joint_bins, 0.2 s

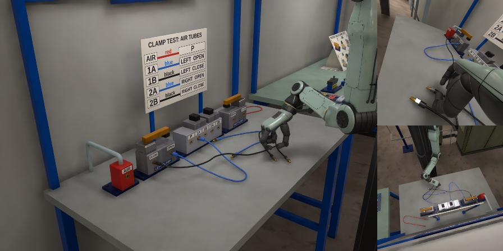R joints 73 -9 104 38 -99 -81, 277 -216 41, -3 14 -99, 96 27 1, 11, tips 22 35 129, 23 78 130, 8 53 90, -13 48 80. Torso joints 829. Base. Camera 509 1103 689, 9 -92 -38, -100 -8 -2

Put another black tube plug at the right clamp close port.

129 130 122 128 127 121 25 128 128 128 128 128 128 128 128 128 128 128 128 128 128 128 128
